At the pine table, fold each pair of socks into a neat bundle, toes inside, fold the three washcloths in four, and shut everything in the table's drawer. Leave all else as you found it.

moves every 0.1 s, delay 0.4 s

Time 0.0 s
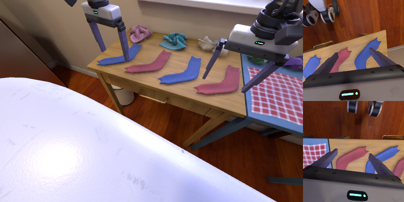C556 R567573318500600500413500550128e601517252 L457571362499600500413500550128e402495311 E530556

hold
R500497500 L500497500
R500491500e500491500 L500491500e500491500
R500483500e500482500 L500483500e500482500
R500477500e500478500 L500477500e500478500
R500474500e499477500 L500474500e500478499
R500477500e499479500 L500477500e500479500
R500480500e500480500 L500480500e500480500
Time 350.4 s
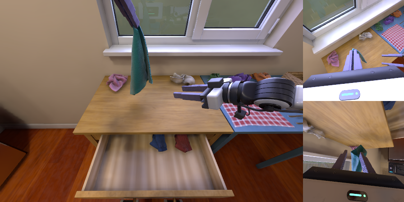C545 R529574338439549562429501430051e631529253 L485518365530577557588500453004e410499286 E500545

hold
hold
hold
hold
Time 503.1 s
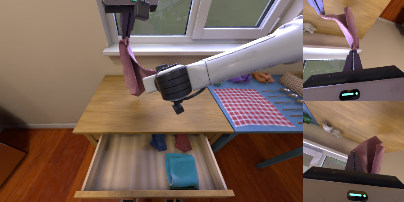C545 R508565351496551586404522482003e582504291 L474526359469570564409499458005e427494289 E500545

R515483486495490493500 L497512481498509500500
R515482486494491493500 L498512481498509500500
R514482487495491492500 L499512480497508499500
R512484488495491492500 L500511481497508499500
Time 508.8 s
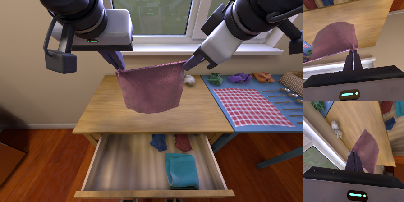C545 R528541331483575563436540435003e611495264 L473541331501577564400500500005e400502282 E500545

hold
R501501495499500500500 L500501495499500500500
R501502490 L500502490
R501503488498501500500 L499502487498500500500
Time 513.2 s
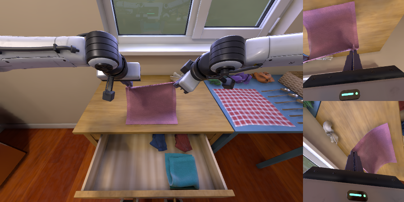C545 R528574351483576563437541434003e607507278 L474573351500577564400500500004e401518289 E500545

R500509514 L499510513
R501508512 L499509512
R501509511 L499508512
R501508510 L499508511
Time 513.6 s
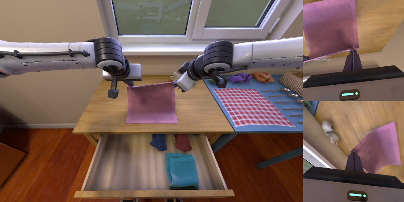C545 R528579358483576563437541434003e605510281 L474577358500577564400501500004e402521291 E500545

R501507509 L500508509
R501504506
L499501502
hold
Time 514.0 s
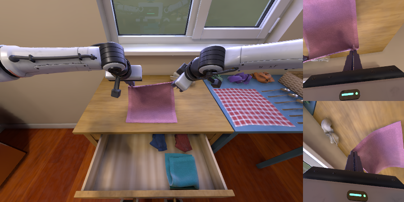C545 R528582363483575563437541434003e603511283 L474581363500577564400501500004e403524292 E500545

hold
R501502496 L499502498
R501503490 L500504495
R501504487 L500506492e499497499
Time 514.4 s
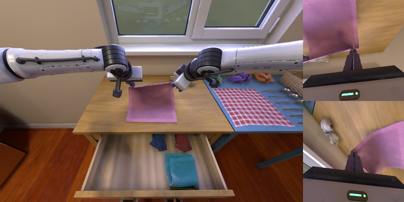C545 R528584365483575563437541434003e602512284 L474582365500577564400501500004e404525293 E500545

R500505486 L499507491500501501500e499498499
R500506485 L499507489
R501508484 L499509487
R501509483 L500510486
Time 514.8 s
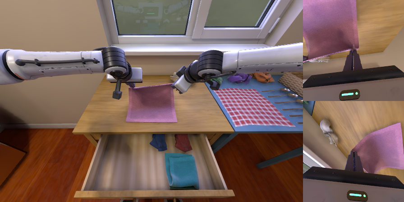C545 R528585362483575564437541434003e603513284 L474584363500577564400501500004e404525293 E500545

R500510482 L499511484
R500511482 L499512482
R500512482 L499512481
R501513482 L499513481
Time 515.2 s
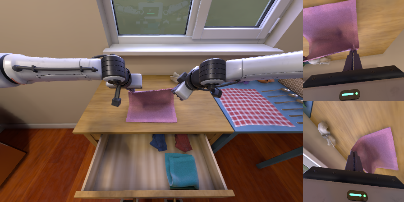C545 R528588355483575564437541434003e605514282 L474587358501576565400500501004e402526292 E500545

R501514482 L499514481
R500515483 L500515482e499503500
R500515483 L499515483
R501515484 L500514484
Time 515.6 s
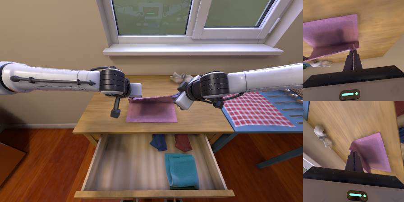C545 R528593347483575564437541434003e607516282 L473592350500576565400500501004e401528292 E500545

R501515485 L499515485
R501515487 L499516487
R500514489e499506503 L499514489
R501514490 L500514490
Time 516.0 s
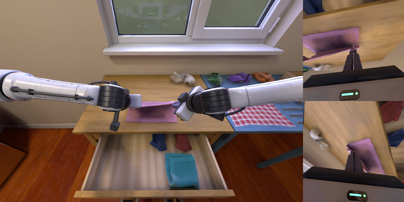C545 R528599339483575564437541434003e608520282 L473598342501576565400500501004e400530292 E500545

R501513491 L500513491
R501512493 L500512493
R500510495 L499510495
R500506497 L499507497
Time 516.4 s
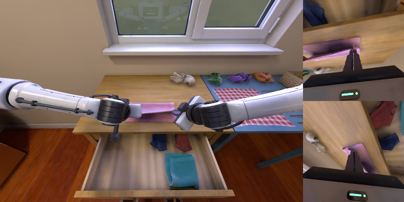C545 R528606334483575564437541434003e608524283 L473605336500576565400500501004e400534292 E500545

hold
hold
L500500500
R501500501500500500510 L500500500500500501510
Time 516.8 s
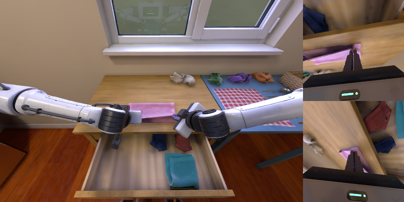C545 R528610331483575564437541434003e608527284 L473610334500576565400500501004e401538292 E500545

R501500501500500500508 L499500500500500501508
R501500501500500500518 L499500500499500500517
R501499500 L500500499499500500500
R501498498500500500509 L500499498500500500509
R502497494 L499497494
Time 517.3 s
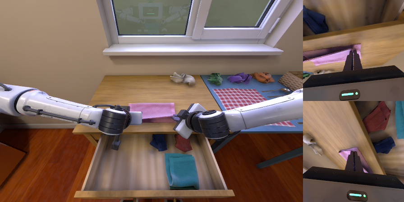C545 R528611330483575563437541434004e608528284 L474610333500576565400500501004e401538292 E500545

R502495490 L498495490500500500510
R503492487 L497492488
R503490486499501500504 L496491487499500500503e497492499
R504489490498503501500 L496490490498500500500
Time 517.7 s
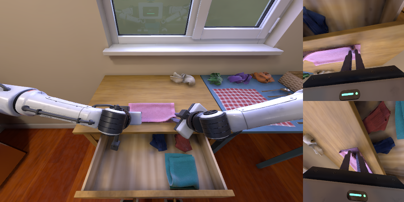C545 R529610330483575563436541434022e608528283 L473610332500577564400500500022e401538292 E500545

R503490494496504502504 L496491495497500501504
R503490498493507503500 L496491499494500501500
R502489500491510504504 L496489500492500500504
R502489501489511505500 L496488500491500500500
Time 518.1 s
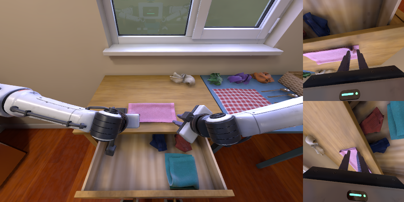C545 R530607324483576563436540435026e610526281 L472607327500577564400500501026e399537291 E500545

R502489503489511505504 L496489500491500500504
R502490504489511505500 L497490502491499500500
R501492503489511505503 L497491502491500500503
R501494504489512504500 L498494503491500500500
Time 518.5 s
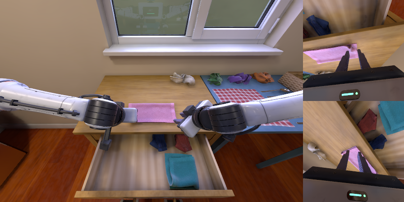C545 R532602323486582556426529439034e611522280 L470602326500583556400499501034e397533290 E500545

R501497505489512503500 L499497503490500499500
R500499506489512502500 L500499504490500499500
R500500508489512501504 L501500506490500499504
R499501509489512501500e484495510 L501501508490500500500
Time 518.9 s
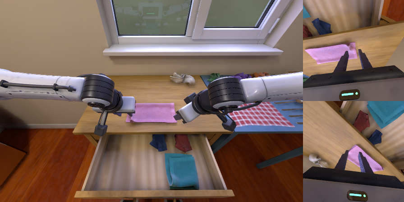C545 R532598325488589544415513450041e611518279 L468598327500590544400499501041e395529288 E500545

R498501510490512500500e484496510 L500500510491500500500e507498505
R497499512491511500500 L500499511491500499500e507497504
R497499512491510501503 L501499512491500499503
R497501512491510501500 L501501512492500499500
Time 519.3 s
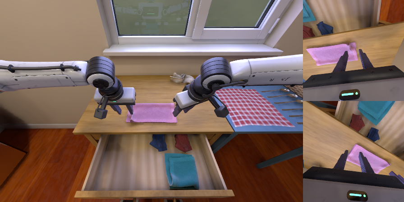C545 R532597328492595529406503465045e607517282 L469597329501596529400501500045e396528289 E500545

R496501512492509500500 L501501512493500500500
R496500512493508500500 L500500511494500500500
R497500511493507500500 L501500510494501499500
R497500510494507500500 L502500510495500499500
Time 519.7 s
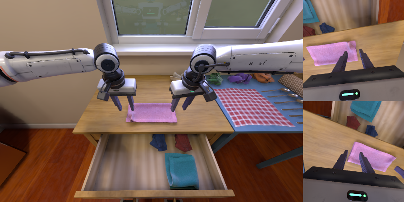C545 R531597333495599516402498481048e600516287 L469597334502599515400502500048e400527291 E500545

R497500509496506500500 L501500508496500500500
R498500507497504500500 L501500506497500500500
R498500505497503500500 L501500505497500500500
L500500503
